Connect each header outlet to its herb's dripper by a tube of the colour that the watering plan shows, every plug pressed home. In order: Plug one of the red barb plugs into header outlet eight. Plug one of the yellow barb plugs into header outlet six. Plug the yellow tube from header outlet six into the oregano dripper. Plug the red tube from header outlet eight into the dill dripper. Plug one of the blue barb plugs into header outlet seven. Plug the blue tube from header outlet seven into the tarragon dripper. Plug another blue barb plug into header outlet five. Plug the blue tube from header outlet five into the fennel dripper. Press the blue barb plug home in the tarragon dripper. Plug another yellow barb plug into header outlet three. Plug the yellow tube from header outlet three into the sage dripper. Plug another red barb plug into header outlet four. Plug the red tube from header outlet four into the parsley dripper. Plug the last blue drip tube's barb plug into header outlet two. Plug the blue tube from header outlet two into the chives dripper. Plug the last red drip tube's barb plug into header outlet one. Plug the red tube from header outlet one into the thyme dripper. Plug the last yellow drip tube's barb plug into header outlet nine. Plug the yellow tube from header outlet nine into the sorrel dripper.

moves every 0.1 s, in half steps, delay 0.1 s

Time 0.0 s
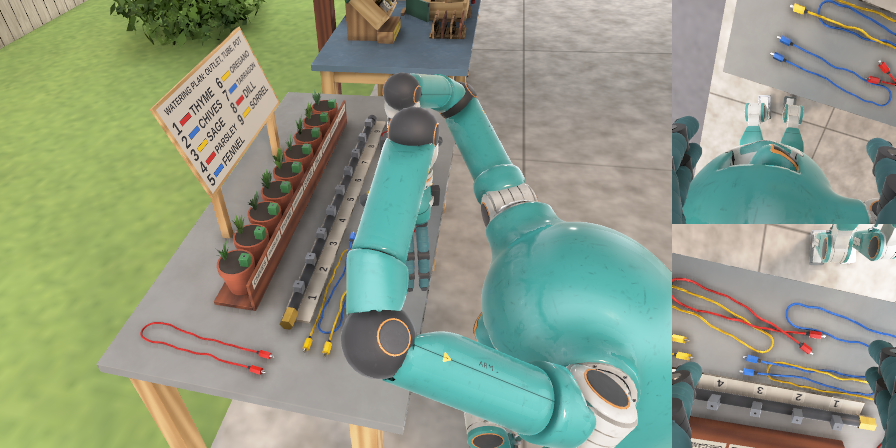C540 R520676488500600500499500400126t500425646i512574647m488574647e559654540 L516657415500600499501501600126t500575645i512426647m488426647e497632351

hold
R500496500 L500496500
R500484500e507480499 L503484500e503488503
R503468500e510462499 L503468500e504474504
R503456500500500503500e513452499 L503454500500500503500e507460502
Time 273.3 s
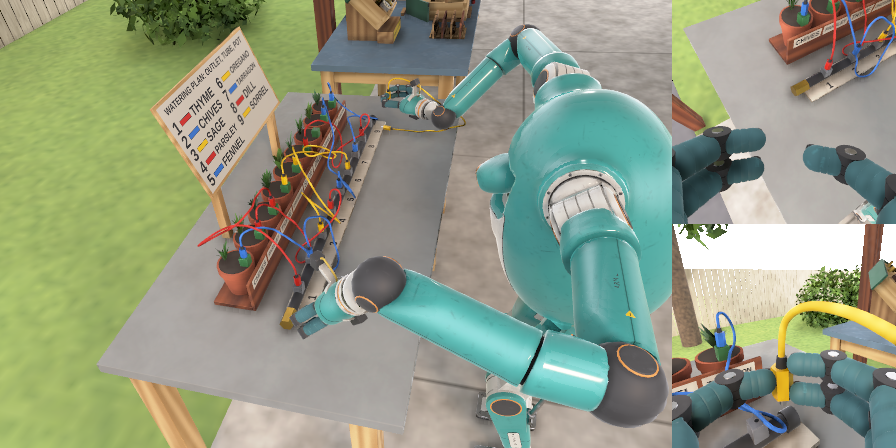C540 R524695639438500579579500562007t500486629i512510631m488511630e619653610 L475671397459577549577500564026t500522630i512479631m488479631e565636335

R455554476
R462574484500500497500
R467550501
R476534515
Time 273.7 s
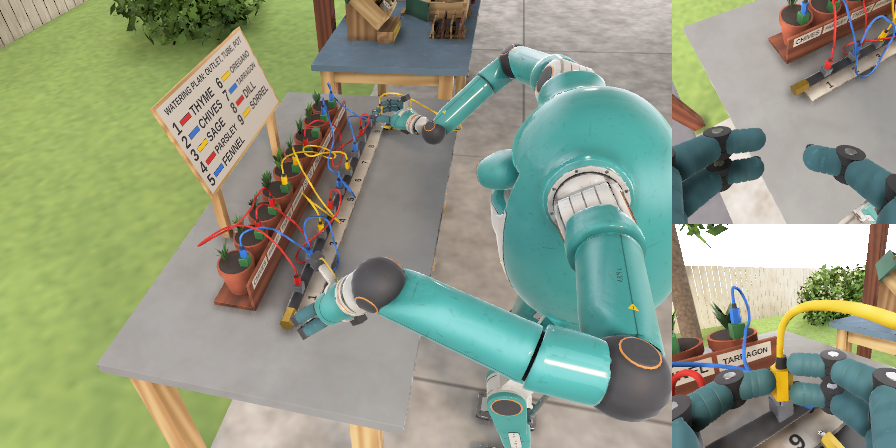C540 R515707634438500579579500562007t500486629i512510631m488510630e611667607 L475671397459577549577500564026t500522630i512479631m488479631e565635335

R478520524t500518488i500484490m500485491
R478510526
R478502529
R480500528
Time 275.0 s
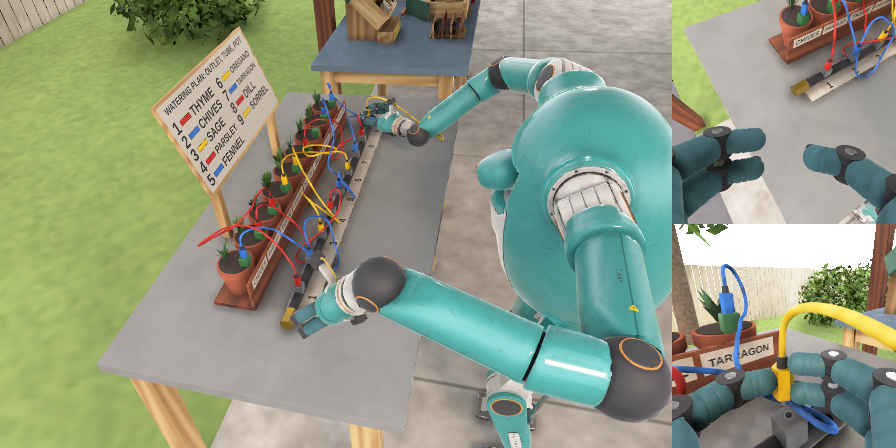C540 R507711644438500578578500562007t500487629i512511632m488511631e606670605 L475671397459577549577500564026t500522630i512479631m488479631e565635335

R503510509
R502506517
R499502525
R498502532
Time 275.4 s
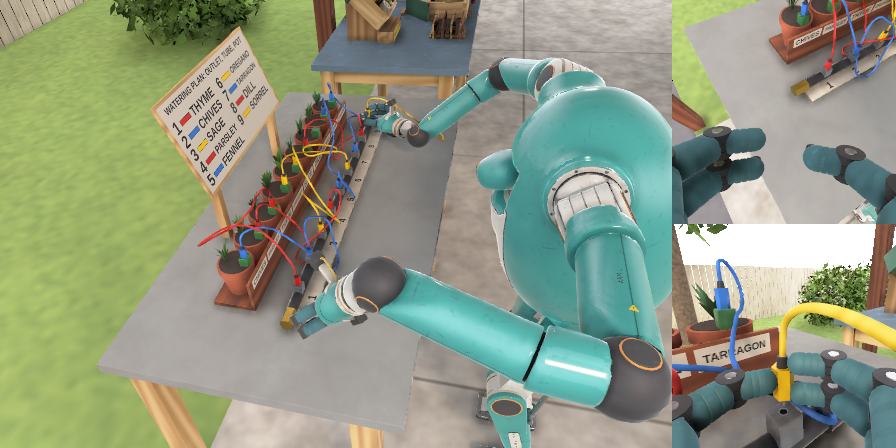C540 R507712646438500578578500562007t500487629i512511632m488511631e606671605 L475671397459577549577500564026t500522630i512479631m488479631e565635335

R496502534
R498504532
R498502524
hold
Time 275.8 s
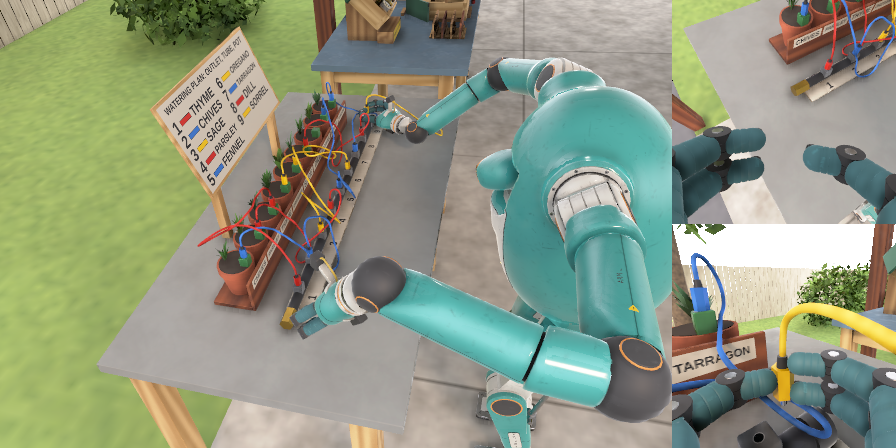C540 R507713653438500578578500562007t500487629i512511632m488511631e605671605 L475671397459577549577500564026t500522630i512479631m488479631e565635335

R500498489
R503496472
R505494465
R504492466
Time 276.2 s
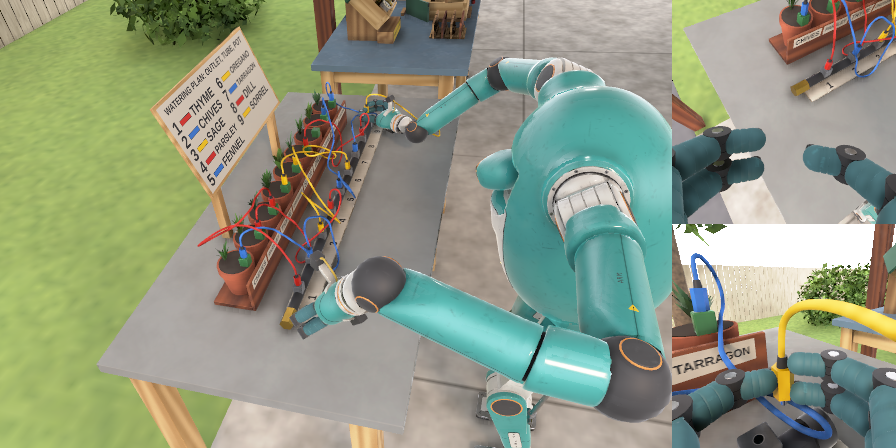C540 R507712650438500578578500562007t500487629i512511632m488511631e606670605 L475671397459577549577500564026t500522630i512479631m488479631e565635335

R501494472
R502496479
R500498489
R500498497
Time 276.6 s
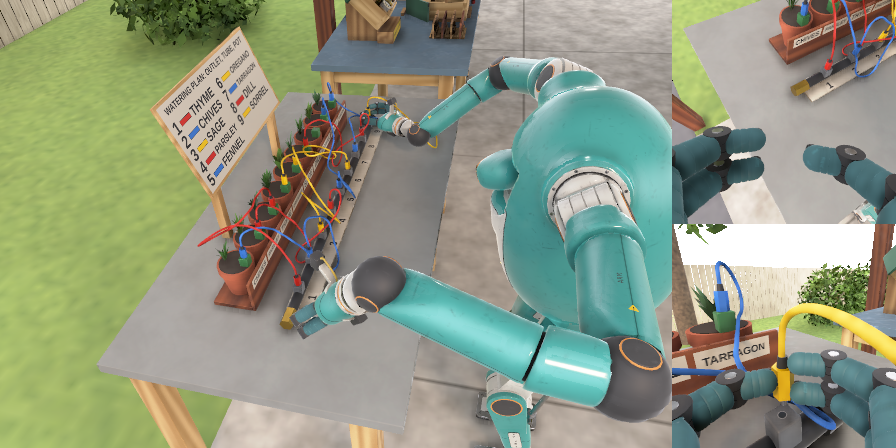C540 R508711644438500578578500562007t500487629i512511632m488511631e607670606 L475671397459577549577500564026t500522630i512479631m488479631e565635335

hold
hold
hold
hold
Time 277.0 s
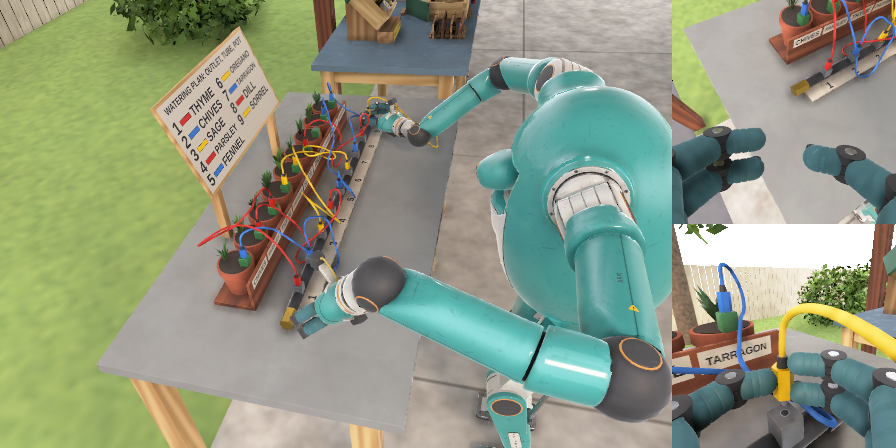C540 R508711644438500578578500562007t500487629i512511632m488511631e607670606 L475671397459577549577500564026t500522630i512479631m488479631e565635335

R500504500
R500508500
R500512500
R500514500
R500518500
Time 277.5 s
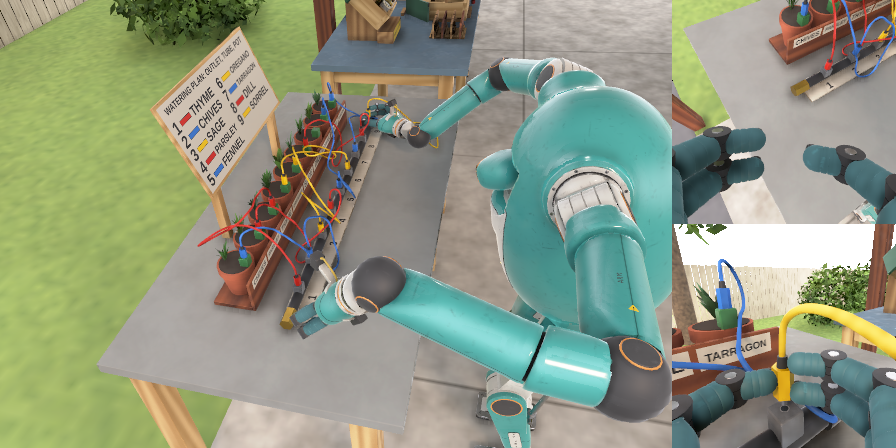C540 R508713644438500578578500562007t500487629i512511632m488511631e606672605 L475671397459577549577500564026t500522630i512479631m488479631e565635335

R501522499
R501530499
R501534499
R501532499
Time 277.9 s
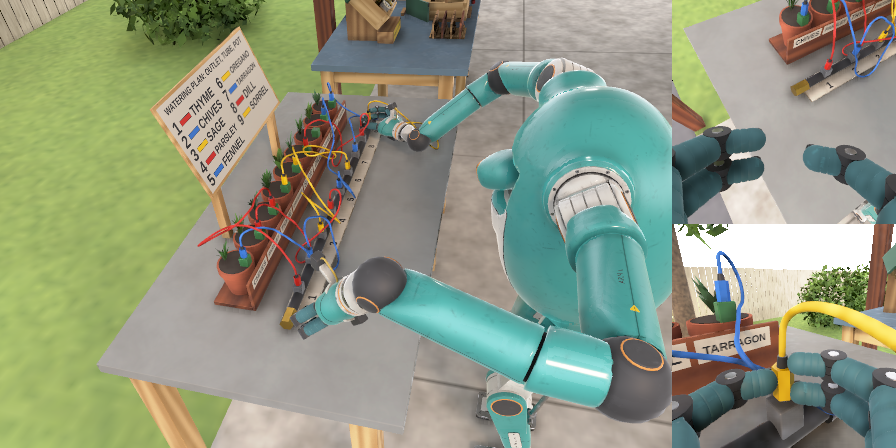C540 R507715644438499579579500562007t500487629i512511632m488511631e605674604 L476671397459577550577500564026t500522630i512479631m488479631e565634335

hold
R501520499
R501510499
R501508499
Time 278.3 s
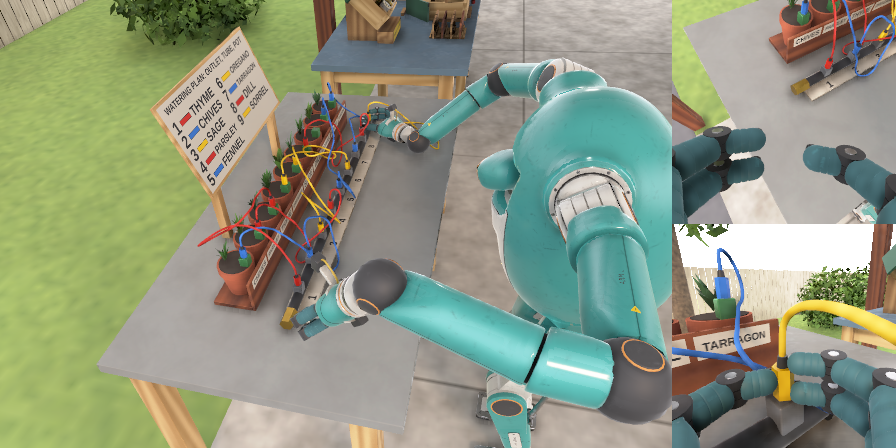C540 R508715644438499579579500562007t500487629i512511632m488511631e605673604 L476671397459577549577500564026t500522630i512479631m488479631e565635335

hold
hold
hold
R500500500500500500500
hold
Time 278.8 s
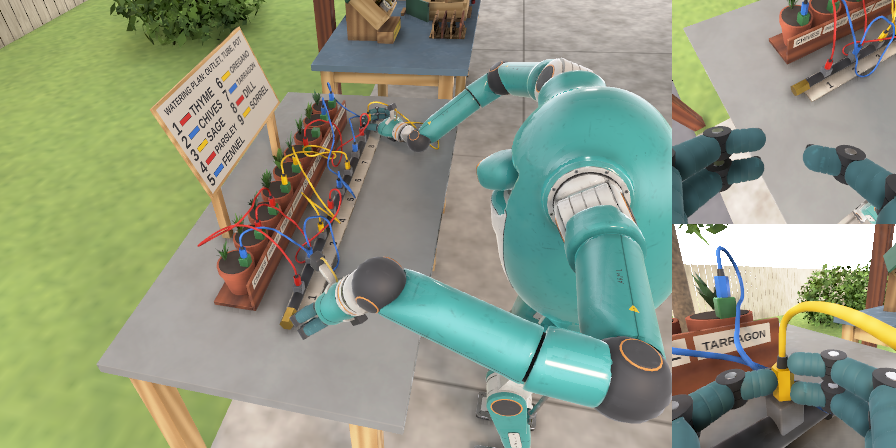C540 R507715644438500578578499562007t500487629i512511632m488511631e605673604 L475671397459577549577500564026t500522630i512479631m488479631e565635335

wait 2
Rt500518488i500483489m500483490
Rt500514490i500487491m500488492
Rt500503496i500498496m500498496
Rt500493500i500508498m500508499
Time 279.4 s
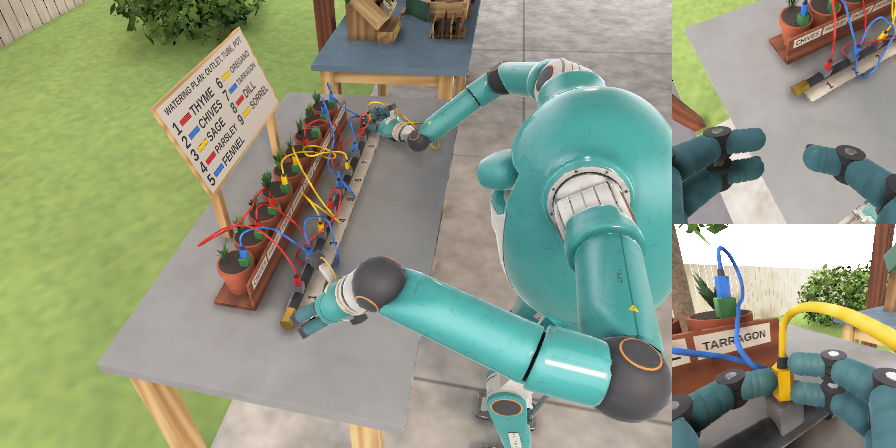C540 R508715644438500578578499562007t500487629i512511632m488511631e606673604 L475671397459577549577500564026t500522630i512479631m488479631e565635335

R500502500t500491501i500511499m500510500
Rt500490502i500511500m500511501
Rt500495501i500506501m500509501
Ri500501500m500507501
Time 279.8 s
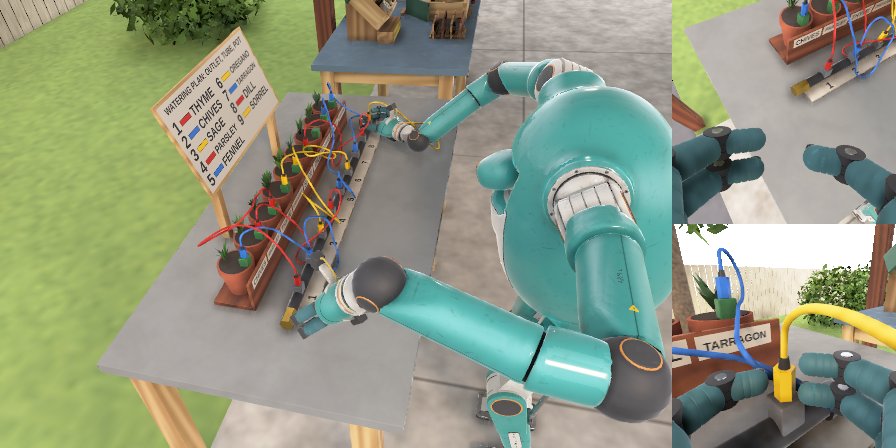C540 R507715644438500578578500562025t500478629i512521630m488520630e605673604 L475671397459577549577500564026t500522630i512479631m488479631e565635335

hold
R507500493494500497500t500501500i500499500
R516498482490500493500m500502501
R525494471481500485500
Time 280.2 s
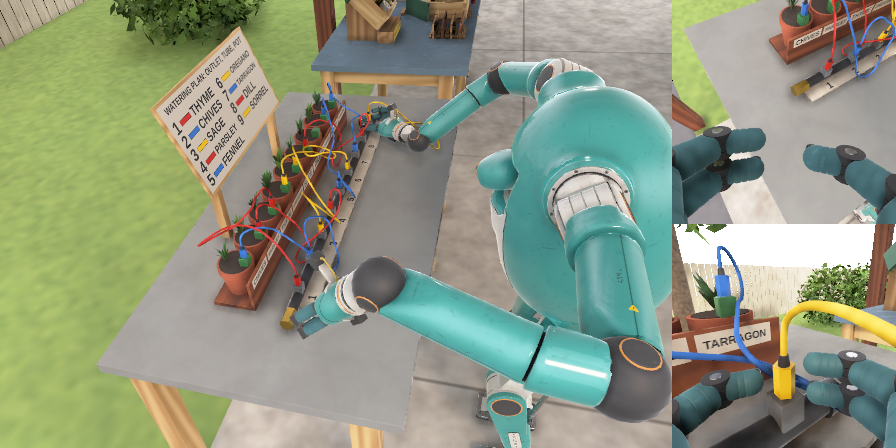C540 R509716643438503578579500562028t500478629i512521630m488524631e607671605 L475671397459577549577500564026t500522630i512479631m488479631e565635335

R532490461467500477500m500497500
R533488463452502476500
R532490467443506477500
R526490481435516490500m500498500
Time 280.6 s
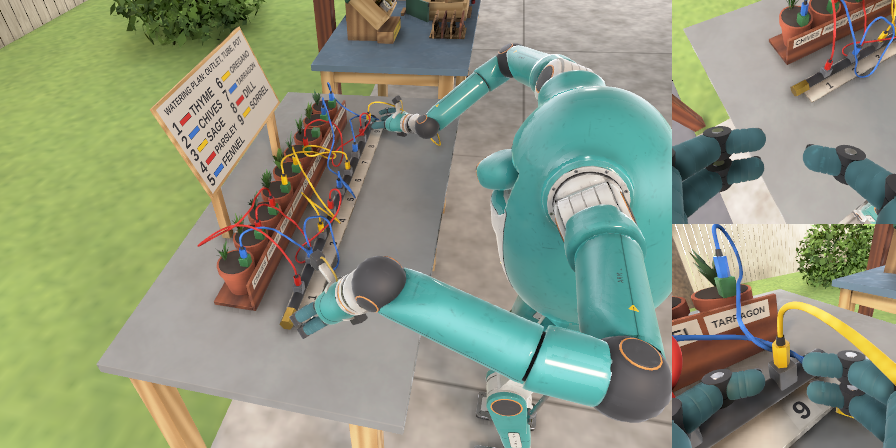C540 R516715635442534574580505560026t500478629i512521630m488523631e614656610 L475671397459577549577500564026t500522630i512479631m488479631e565635335

R520492498431526503500
R514496512429538512500
R509496521430548517500
R509496524433556514500
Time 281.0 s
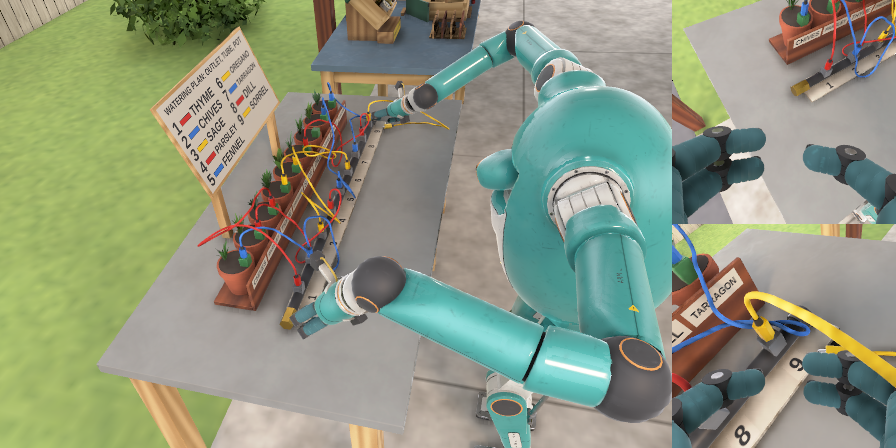C540 R520714635454567559589533532026t500478629i512521630m488521631e616646610 L475671397459577549577500564026t500522630i512479631m488479631e565635335

R509496527436560511500
R509498527440564510500
R511500526443566507500
R509500524446570502500
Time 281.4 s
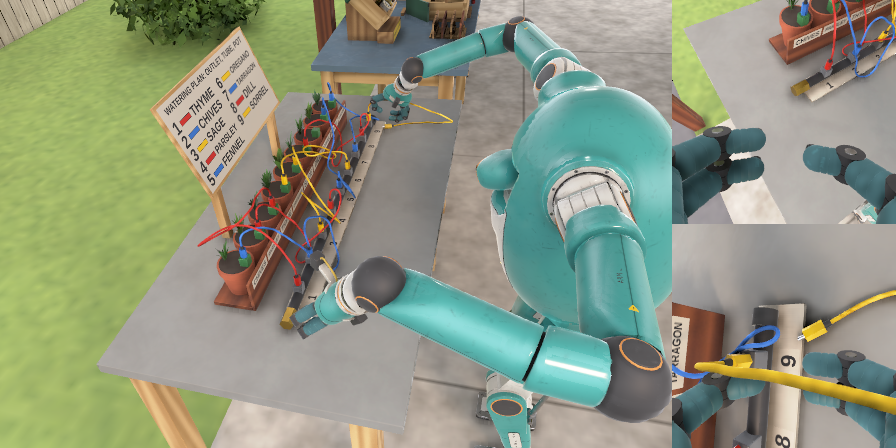C540 R522714640470587540586542471026t500478629i512521630m488521631e612646610 L475671397459577549577500564026t500522630i512479631m488479631e565635335

R509498527451572497500
R509500527455574493500
R509500527459572489500
R508500520468560487500
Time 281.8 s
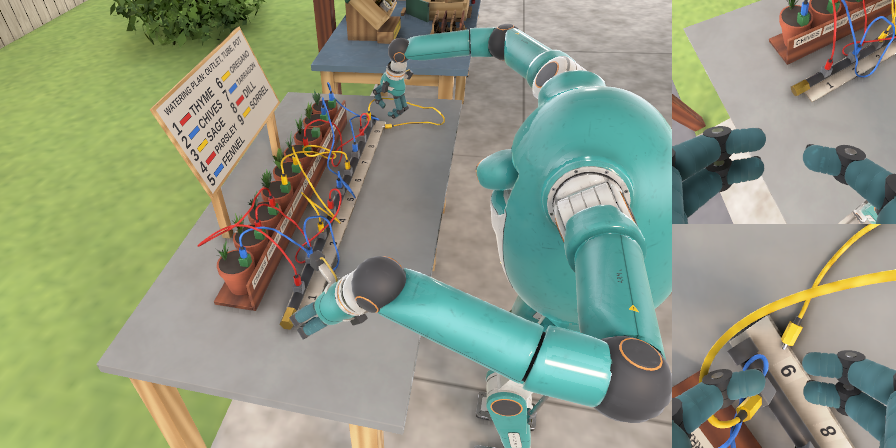C540 R525713645488598516556520419025t500478629i512521630m488521631e599651608 L475671397459577549577500564026t500522630i512479631m488479631e565635335

R507502516480542488500t500499500
R505502509490522493500
R503500503497508497500
R500500500
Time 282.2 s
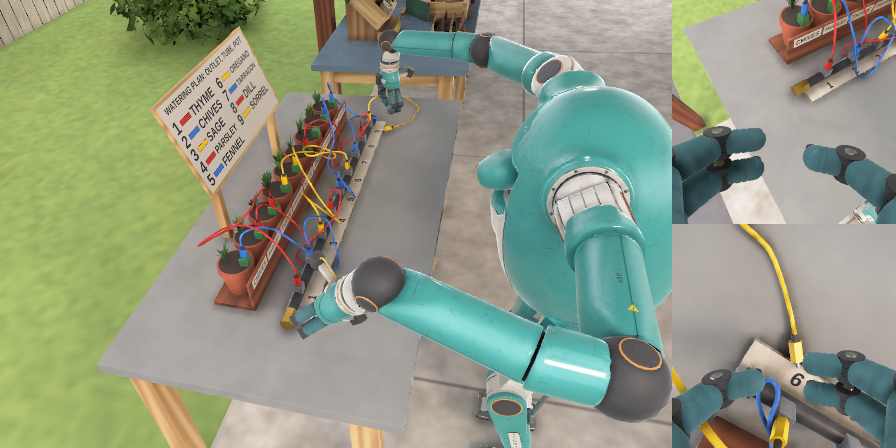C540 R526714647498600504533504406026t500478629i512521630m488521631e591652606 L475671397459577549577500564026t500522630i512479631m488479631e565635335

hold
hold
hold
hold
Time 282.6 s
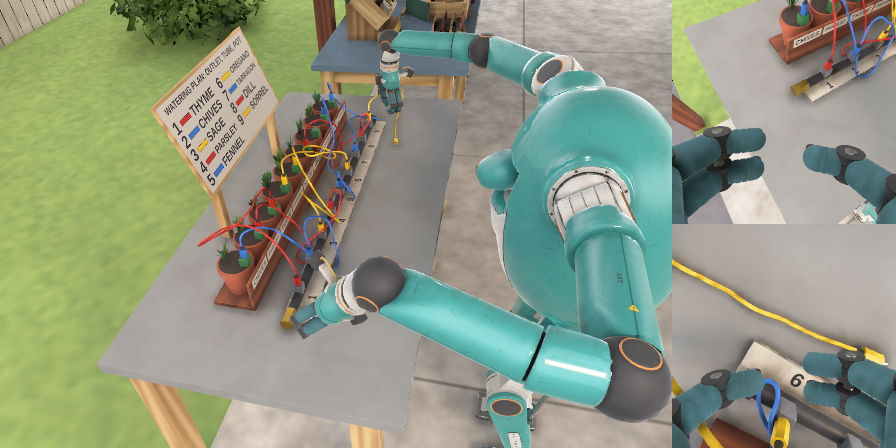C540 R526714647498600504533504406026t500477629i512521630m488521631e591652606 L475671397459577549577500564026t500522630i512479631m488479631e565635335

R503500480499526501500
R504500460497554503500
R505500459497576503500
R505500465497588503500
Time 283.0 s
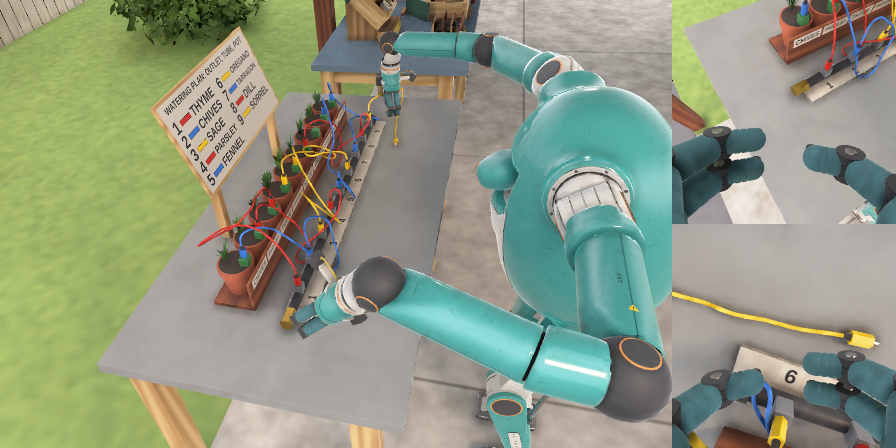C540 R527714641498600504498504400026t500477629i512521630m488521631e596652607 L475671397459577549577500564026t500522630i512479631m488479631e565635335

R503500472497596503500
R502500479497598503500e508496503
R500498483497596503500e506494503
R502498484497596503500
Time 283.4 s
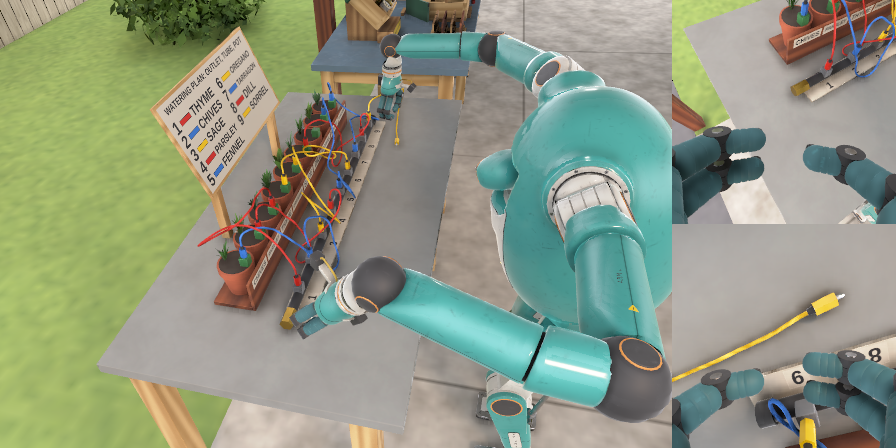C540 R527713636499600503433502426026t500477629i512521630m488521631e598652608 L475671397459577549577500564026t500522630i512479631m488479631e565635335

R502500484497598503500
R502500487497598503500
R502502487497598503500
R502502487497598503500
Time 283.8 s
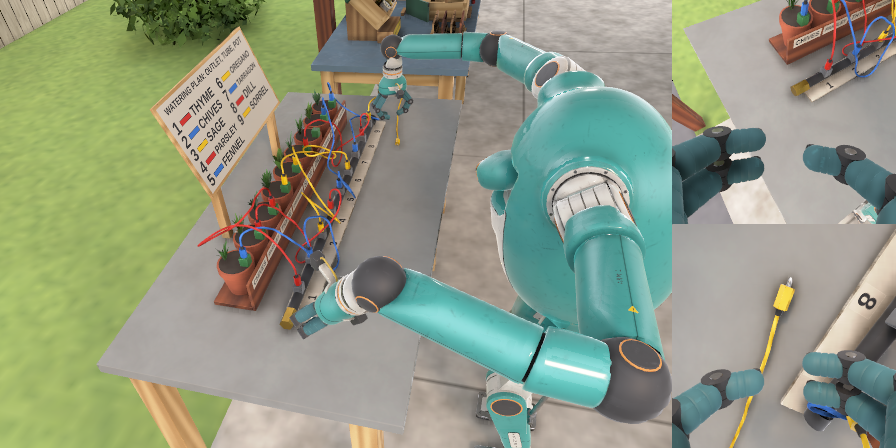C540 R528713633499600502400499490026t500477629i512521630m488521631e599653608 L475671397459577549577500564026t500522630i512479631m488479631e565635335

R502500487499598501500
R502500490499596501500
R500500492499596501500e503496500
R500500492499598501500
